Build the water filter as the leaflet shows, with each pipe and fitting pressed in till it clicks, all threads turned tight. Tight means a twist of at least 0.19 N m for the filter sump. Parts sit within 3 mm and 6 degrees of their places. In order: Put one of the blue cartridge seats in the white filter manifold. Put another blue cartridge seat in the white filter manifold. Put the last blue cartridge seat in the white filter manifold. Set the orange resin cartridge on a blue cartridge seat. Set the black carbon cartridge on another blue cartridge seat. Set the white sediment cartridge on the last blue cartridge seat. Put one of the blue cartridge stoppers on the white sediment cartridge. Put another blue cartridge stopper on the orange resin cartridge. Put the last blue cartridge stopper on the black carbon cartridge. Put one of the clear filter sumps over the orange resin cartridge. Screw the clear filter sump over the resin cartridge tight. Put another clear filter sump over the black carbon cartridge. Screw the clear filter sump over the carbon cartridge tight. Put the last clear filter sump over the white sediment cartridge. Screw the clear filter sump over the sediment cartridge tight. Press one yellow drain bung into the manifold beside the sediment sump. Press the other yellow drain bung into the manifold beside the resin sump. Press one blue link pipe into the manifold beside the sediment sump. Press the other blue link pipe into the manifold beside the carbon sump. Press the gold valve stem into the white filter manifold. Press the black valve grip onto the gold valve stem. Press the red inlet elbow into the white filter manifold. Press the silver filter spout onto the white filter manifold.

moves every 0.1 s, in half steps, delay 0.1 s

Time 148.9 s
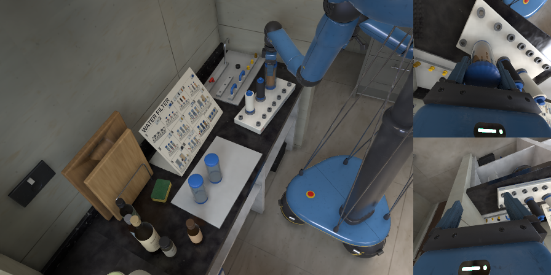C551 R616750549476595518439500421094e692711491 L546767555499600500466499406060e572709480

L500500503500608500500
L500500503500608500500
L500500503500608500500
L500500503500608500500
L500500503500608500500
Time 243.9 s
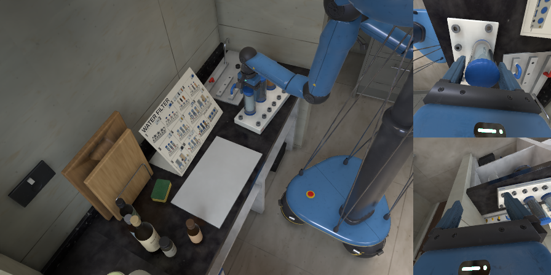C551 R616750550476595518439500421094e692711491 L517766515500600501426499568072e575713460

L500448500
L499444504
L502452524502496497500
L503464548505492494500
L502474572509488492500
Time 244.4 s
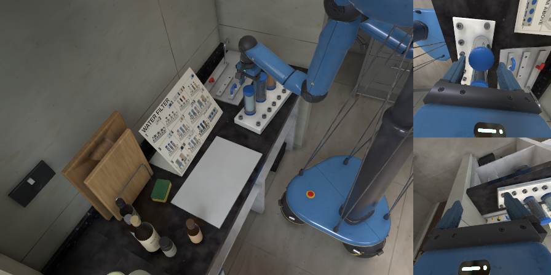C551 R616750549476595518439500421094e692711491 L517753517500600502426499567072e573712462

L503484591510486490460
L506492601513484490460
L506498603513484490460
L504502602512482491461
L504506602513482493500
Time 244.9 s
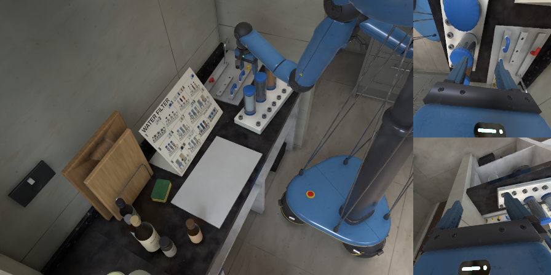C551 R616750550476595518439500421094e692711491 L518749542508599512417500556055e563709475

L504510602515484494500
L504512602515484494500
L504512602515484494500
L506514603515484494500
L503516601514484495500
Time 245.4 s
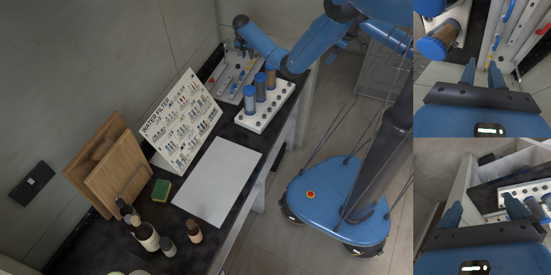C551 R616750550476595518439500421094e692711491 L520751567512596524410500544031e557703489

L502514595514486495500
L503512584512490497500
L503512571508492499500
L503510555
L501506538503498500500
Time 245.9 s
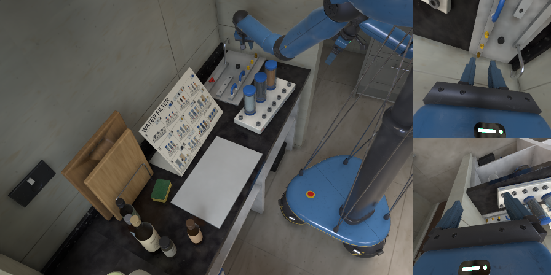C551 R616750550476595518439500421094e692711491 L521755593513593535406501533031e553693504

L500502520
hold
hold
hold
L500502500
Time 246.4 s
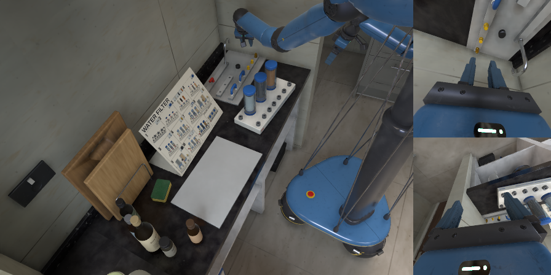C551 R616750550476595518439500421094e692711491 L521756600513592537405500531031e551689509

R500508500e500508500 L500508500e500508500
R500520500e500520500 L500520500e501522498
R500534500e500534500 L500534500e501536498
R500544500e500540500 L500544500e500542500
R500552500e501542498 L500552500e499540502
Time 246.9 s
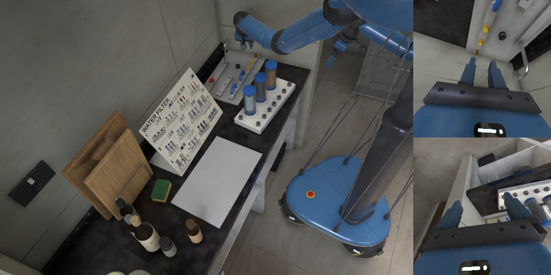C551 R616755550476595518439500421094e692715491 L521761600512592537405500531031e551693509

R500548500e501540498 L500548500e499540502
R501544498e501540498 L500542500e500540500
R501540498e500540500 L500540500e501542498
R500538500e500542500 L500538500e501542498
R500538500e500542500 L500538500e501542498
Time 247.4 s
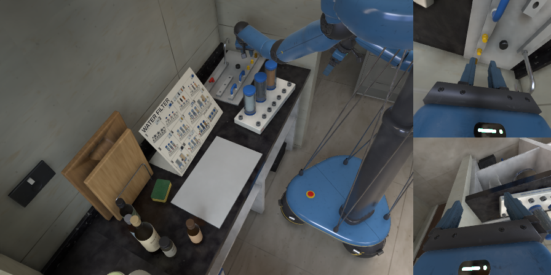C551 R616767549477595518439500421094e692727491 L521773600513592537405500531031e551704509

R500542500e500540500 L500542500e501542498
R500540500e500540500 L500542500e501542498
R500538500e500542500 L500538500e501542498
R500530500e499542502 L500530500e502544497
R500518500e499530502 L500518500e502534497
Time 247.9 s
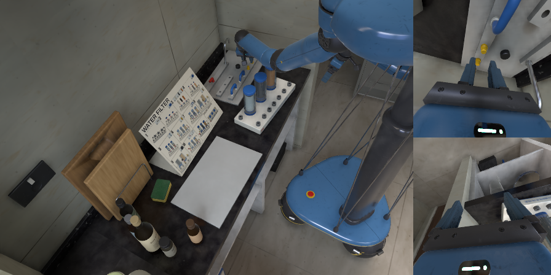C551 R616779550476595518439500421094e692738491 L521785600512592537405500531031e551716509

L500504500
hold
hold
hold
hold
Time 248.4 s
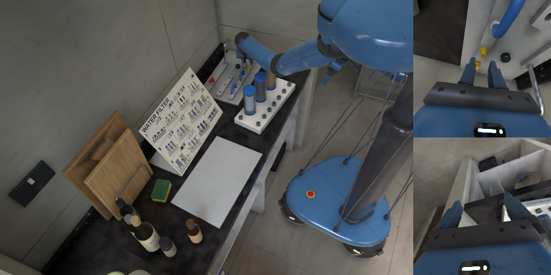C551 R616781550476595518439500421094e692742491 L521787600513592537405500531031e551720509

hold
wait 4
L500508497
L500518497499498502500
L500524497
L500522500
